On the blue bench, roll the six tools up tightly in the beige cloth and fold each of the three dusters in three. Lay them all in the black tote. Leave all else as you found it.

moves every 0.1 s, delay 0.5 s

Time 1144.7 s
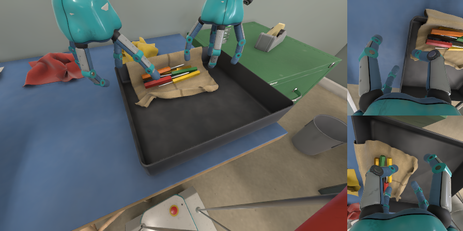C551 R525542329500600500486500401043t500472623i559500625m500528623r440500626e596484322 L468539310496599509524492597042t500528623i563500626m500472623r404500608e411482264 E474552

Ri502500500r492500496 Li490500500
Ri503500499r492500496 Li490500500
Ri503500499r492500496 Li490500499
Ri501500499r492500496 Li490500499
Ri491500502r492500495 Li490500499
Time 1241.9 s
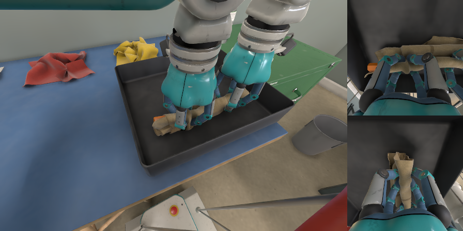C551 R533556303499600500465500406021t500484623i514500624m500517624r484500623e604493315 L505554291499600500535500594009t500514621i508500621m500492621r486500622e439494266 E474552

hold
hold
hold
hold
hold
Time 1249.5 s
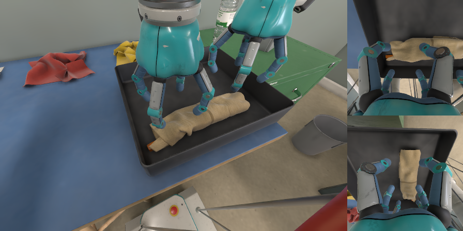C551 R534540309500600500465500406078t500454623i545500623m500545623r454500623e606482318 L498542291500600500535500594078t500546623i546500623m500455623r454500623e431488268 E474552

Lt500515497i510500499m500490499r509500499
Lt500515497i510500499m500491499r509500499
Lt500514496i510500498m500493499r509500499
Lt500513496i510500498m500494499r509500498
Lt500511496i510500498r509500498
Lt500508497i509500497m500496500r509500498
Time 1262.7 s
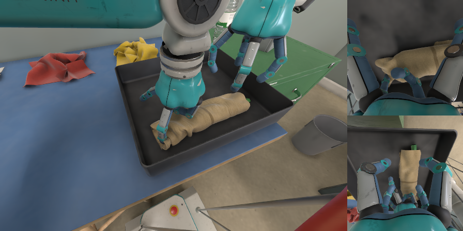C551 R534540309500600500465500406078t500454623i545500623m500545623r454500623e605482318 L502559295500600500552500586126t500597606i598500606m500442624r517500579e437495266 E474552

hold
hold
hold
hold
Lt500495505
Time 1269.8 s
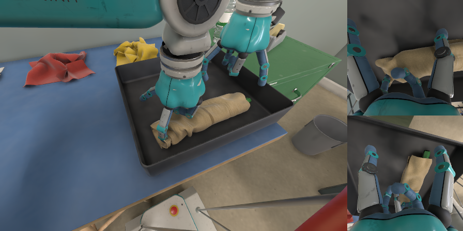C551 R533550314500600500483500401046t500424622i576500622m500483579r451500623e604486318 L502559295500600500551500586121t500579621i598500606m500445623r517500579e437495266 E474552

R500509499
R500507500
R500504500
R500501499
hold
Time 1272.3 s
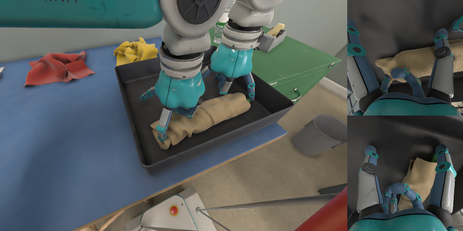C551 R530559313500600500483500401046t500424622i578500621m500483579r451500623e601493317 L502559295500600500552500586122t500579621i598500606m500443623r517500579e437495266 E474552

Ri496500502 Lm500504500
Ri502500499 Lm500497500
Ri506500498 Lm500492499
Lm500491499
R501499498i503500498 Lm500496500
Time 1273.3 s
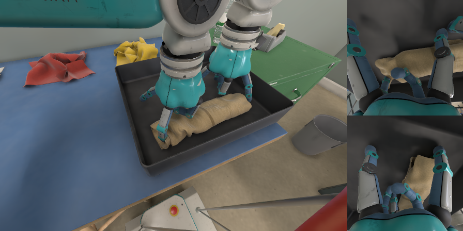C551 R530559313500600500483500401046t500424622i575500622m500483579r451500623e600493317 L502559295500600500551500586122t500579621i598500606m500443623r517500579e437495266 E474552

hold
hold
hold
Ri498500500
hold
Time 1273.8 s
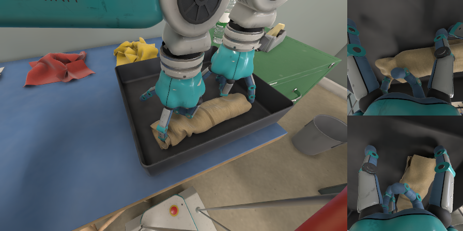C551 R530559311500600500483500401046t500424622i576500622m500483579r451500623e601493317 L502559295500600500551500586120t500579621i598500606m500445623r517500579e437495266 E474552

hold
Ri497500501
Ri496500501
hold
Ri497500501
Ri497500501
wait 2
Ri498500500
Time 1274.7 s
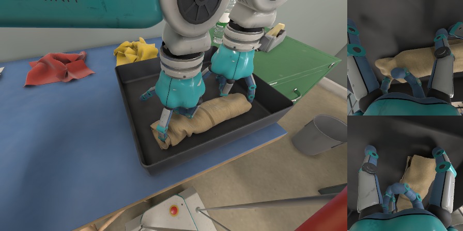C551 R530559311500600500483500401046t500424622i571500623m500483579r451500623e601493317 L502559295500600500551500586120t500579621i598500606m500445623r517500579e437495266 E474552

hold
Ri498500500
Ri497500500
hold
Ri497500500
Ri497500500
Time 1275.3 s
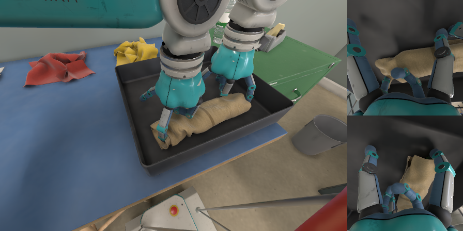C551 R530559311500600500483500401046t500424622i568500623m500483579r451500623e601493317 L502559295500600500551500586120t500579621i598500606m500445623r517500579e437495266 E474552

Ri497500500
Ri497500500
Ri496500500
hold
Ri496500500
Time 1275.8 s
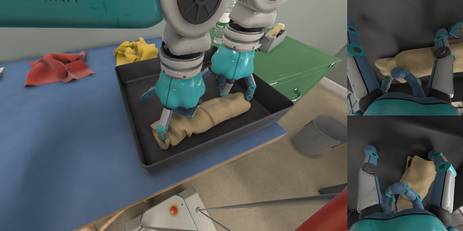C551 R530559311500600500483500401046t500424622i564500623m500483579r451500623e601493317 L502559295500600500551500586120t500579621i598500606m500445623r517500579e437495266 E474552

hold
Ri498500500
hold
hold
R502499500 L497499498
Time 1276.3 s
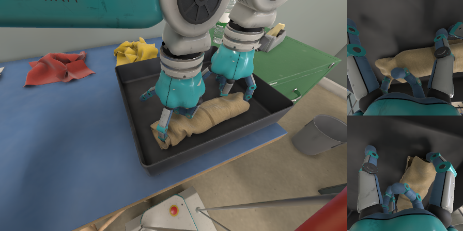C551 R530559311500600500483500401046t500424622i560500623m500483579r451500623e601493317 L502559295500600500551500586120t500579621i598500606m500445623r517500579e437495266 E474552

R505498502 L494498496
R509497504 L490498495
R510495504 L489497494
R507491503 L490493495
R504487503 L493489497
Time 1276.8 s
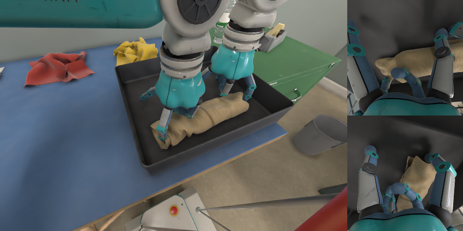C551 R531559311500600500483500401046t500424622i558500623m500483579r451500623e601493317 L502559295500600500552500586120t500579621i598500606m500445623r517500579e437495266 E474552

R502486502 L495486500
R501486502 L496485500
R499486502 L495485501
R498486503 L495485503
R497486503 L496486504
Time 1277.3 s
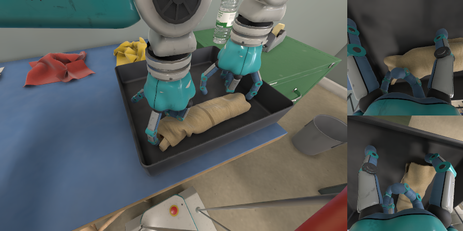C551 R534556314500600500483500401046t500424622i558500623m500483579r451500623e605489316 L497556293500600500551500586120t500579621i598500606m500445623r517500579e431494266 E474552

R497486503 L496486503
R498486502 L495486503
R498486503 L495486504
R497486503 L496486504
R497486503 L496486503
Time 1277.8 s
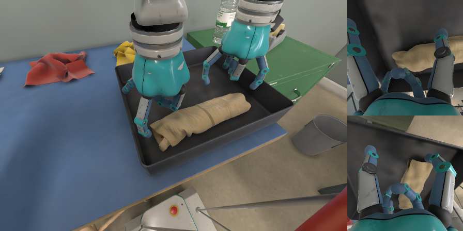C551 R534549315500600500483500401046t500424622i558500623m500483579r451500623e605485318 L494550294500600500552500586120t500579621i598500606m500445623r517500579e428490267 E474552

R497487502 L496487503
R498489502 L496488503
R499491502 L497491502
R499493501 L498493501
hold
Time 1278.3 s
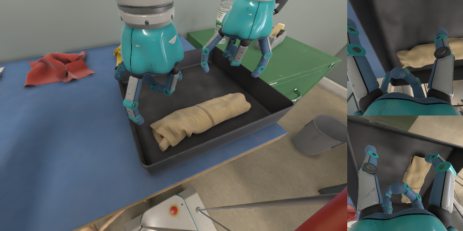C551 R532542317500600500483500401046t500424622i558500623m500483579r451500623e604481319 L492542296500600500552500586120t500579621i598500606m500445623r517500579e426486268 E474552

hold
hold
E508496
E532486
E565472
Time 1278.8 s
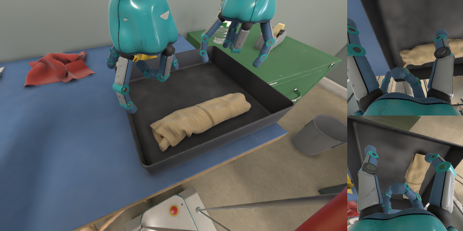C551 R531538318500600500483500402046t500424622i558500623m500483579r451500623e603479320 L490538298500600500552500586120t500579621i598500606m500445623r517500579e424483268 E474552

E595459
E611452
E607454
E584464
E550478
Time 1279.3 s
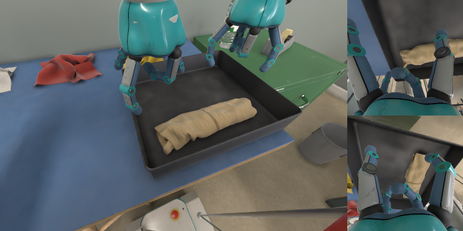C550 R533536317500600500480500402046t500424622i558500623m500483579r451500623e605478316 L491536297500600500554500584120t500579621i598500606m500445623r517500579e425481270 E481549

hold
hold
hold
hold
hold
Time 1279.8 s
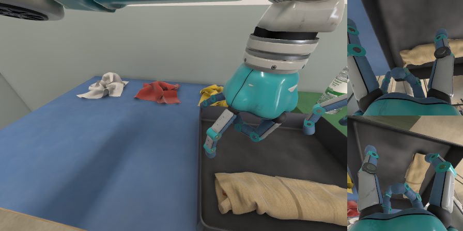C538 R574543287500600500434500425046t500424622i558500623m500483579r451500623e636485251 L528543290500600500589500546120t500579621i598500606m500445623r517500579e456489300 E510536

hold
Lt500496501m500510501
Lt500489505
Lt500484506m500510500
Lt500484505m500510500
Lt500483504m500509500
Lt500486503m500508500
Lt500488501m500508500
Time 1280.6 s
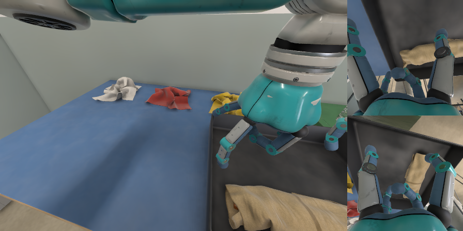C535 R576544279500600500427500431046t500424622i558500623m500483579r451500623e635486238 L531544287500600500592500538114t500577622i598500606m500449623r517500579e461490303 E511535

Lt500492500m500507500
Lt500494500m500507500
Lt500494499
Lt500494499
Lt500495499
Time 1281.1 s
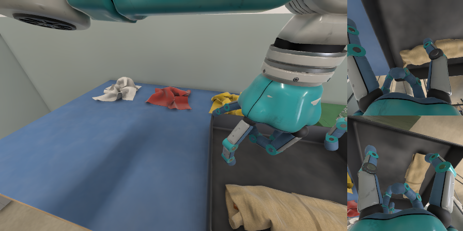C535 R577544279500600500427500431046t500424622i558500623m500483579r451500623e635486238 L531544287500600500592500538077t500552629i598500606m500462624r517500579e461490303 E511535

Rt500500499m500501505r493500500 Lt500494498
Rt500506502m500503507 Lt500495498
Rt500517506m500503507r490500499 Lt500495498
Rt500518505m500503507r490500498 Lt500494498
Rt500518504m500504507r490500498 Lt500494497
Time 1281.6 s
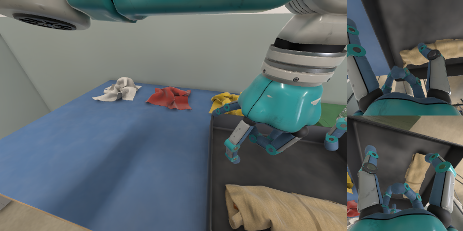C535 R577544279500600500427500431046t500424622i558500623m500483579r451500623e635486238 L531544287500600500592500538058t500542628i598500606m500470624r517500579e461490303 E511535

Rt500514502m500504507r490500498
Rt500513501m500504507r490500497
Rt500510500m500504507r491500497
Rt500508499m500505507r491500497
Rt500507498m500505506r491500496
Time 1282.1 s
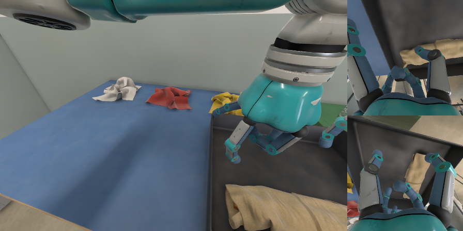C535 R577544279500600500427500431032t500440627i558500623m500486588r439500622e635486238 L531544287500600500592500538049t500533625i598500606m500470624r517500579e461490303 E511535

Rt500506498m500505506r491500496
Rt500506498m500506506r492500496
Rm500506506
R499498501t500503499m500506506r496500498 L499498501
R494497506502502501500t500502499m500506506r497500499 L493497505501501500500
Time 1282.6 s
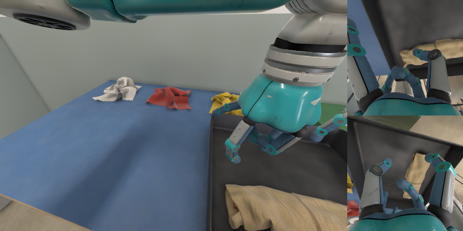C535 R577544279500600500427500431021t500457628i558500623m500492598r426500619e635486238 L531544287500600500592500538046t500530623i598500606m500470624r517500579e461490303 E511535

R487495512503505501500m500507505r497500499 L485496511503503500500e486501506
R480493520505508502500m500507505r497500499 L476495518504506500500
R474491527506510503500t500501499m500507505r497500499 L469494523505508500500
R472490529507511503500t500501499m500507505r497500499 L466494526506508500500
R472490528507511503500t500502499m500508505r497500499 L466494525506508500500
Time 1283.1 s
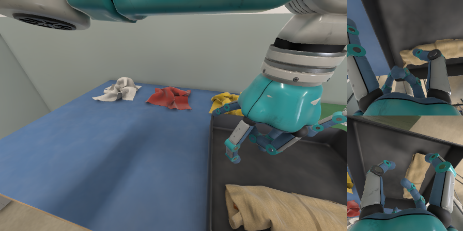C535 R576544280500600500427500432022t500465626i558500623m500500607r417500614e635486239 L531544287500600500593500538046t500530623i598500606m500470624r517500579e460489303 E511535

R472491528507511503500t500504498m500508504r497500498 L466493525506508500500
R472492529507511503500t500505498m500508504r496500498 L467493525506508500500
R471493529507510503500t500502499m500508504 L467493525506508501500
R472495529507509503500m500508503r497500498 L467493525506508501500
R473497530507507503500t500499501m500509503r497500498 L467493526507509500500
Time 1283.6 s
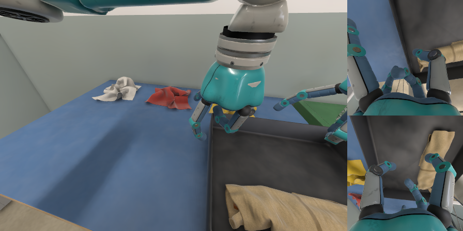C535 R564540293496599511416503445029t500467624i558500623m500509614r412500613e626490251 L515541300501600510597497526046t500530623i598500606m500470624r517500579e443486309 E511535

R473499530506505503500m500509503r496500498 L467495526507509500500
R473501530506504504500r497500498 L470498529507508500500
R474503531507504504500m500505502r497500498 L474501532507507500500
R474503531507504503500 L480505534507506500500
R474503531506504503500 L484509536507505501500
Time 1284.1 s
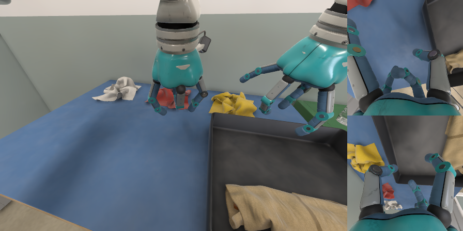C535 R548537310494597525407504462037t500471623i558500623m500521620r407500610e612493264 L497538314503598521599495510046t500530623i598500606m500470624r517500579e422480311 E511535

R474503531506504503500r498500498 L488512538507504501500
R474504531507504503500r498500497 L491514538507504501500
R475508530507503503500 L492515537507504500500
R476511530506503503500r497500497 L492514537507505500500
R479515529504502502500r497500497 L491515537507505501500
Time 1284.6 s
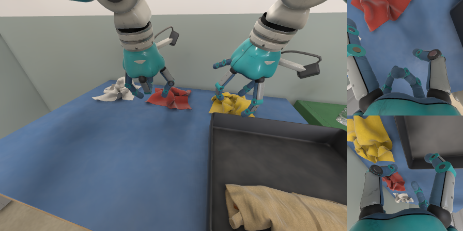C535 R533539329491593537405502470046t500470623i558500623m500529623r402500606e598496272 L483539332507594533600495495046t500530623i598500606m500470624r517500579e408479309 E511535

R481520528503500501500 L491514537507504501500
R484522525503500501500 L492513534507503500500
R487521521 L493511529506503500500
R490516515502500500500 L495508522505503500500
R493511510502500500500 L496505516504502500500
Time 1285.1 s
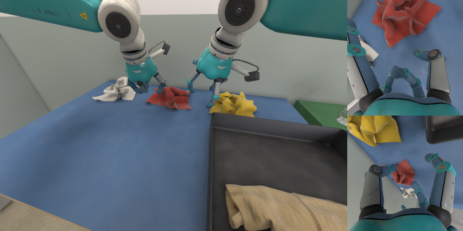C535 R520544347489587547403500476046t500470623i558500623m500530623r401500606e581498277 L478548354508589544599498486046t500530623i598500606m500470624r517500579e407483308 E511535

R497505505 L498502508
hold
hold
R500498499
hold
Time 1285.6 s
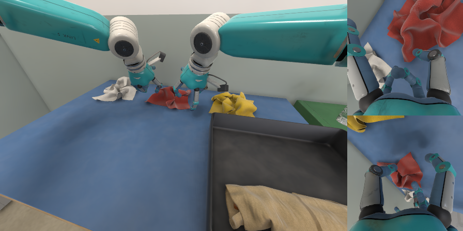C535 R513555359488586550403500476046t500470623i558500623m500530623r399500603e566500278 L474554371511584553598500480046t500530623i598500606m500470624r517500579e409487308 E511535

hold
Ri490500501
hold
Ri494500502
Ri490500500
Ri490500500
Ri490500500
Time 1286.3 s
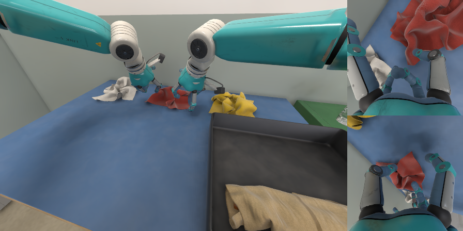C535 R512556360488585551403500476046t500470623i556500623m500530623r399500603e565500278 L474555372511584554598500480046t500530623i598500606m500470624r517500579e410487308 E511535

Ri490500499
Ri491500499
Ri491500499
Ri491500498
Ri491500498
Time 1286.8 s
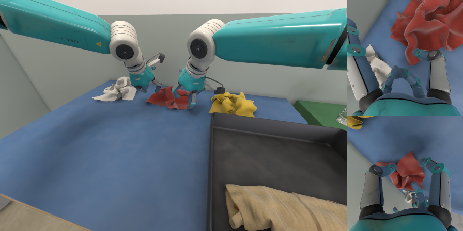C535 R512556360488585551403500476046t500470623i542500624m500530623r399500603e565500278 L474555372511584554598500480046t500530623i598500606m500470624r517500579e410487308 E511535

Ri491500498
Ri491500497 L500499500
R500501500i491500497 L500501500
R500503501i491500497 L499503500
R500506502i492500496 L499506500500501500500
